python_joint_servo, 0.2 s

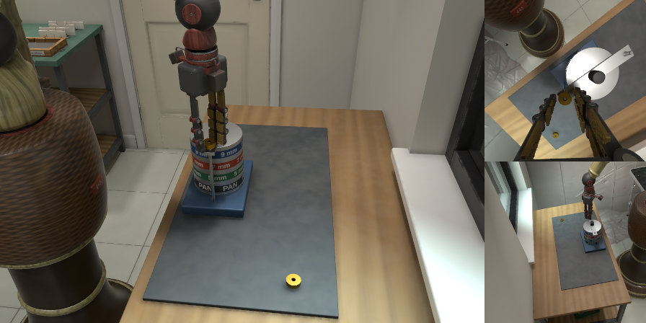R joints 3 12 20 113 0 35 30, 506 -25 217, 0 0 -100, 55 83 0, 40. Torso joints 292. Base. Camera 696 -813 709, -12 81 -57, 99 13 -3
arm.servo_j([0.056, 0.203, 0.355, 1.969, 0.006, 0.608, 0.526])
arm.gripper.move(0.040)
torso.move(0.292)
base.move(0.000, 0.000, 0.000)

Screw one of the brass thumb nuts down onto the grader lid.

arm.servo_j([0.052, 0.200, 0.361, 1.966, -0.009, 0.609, 0.001])
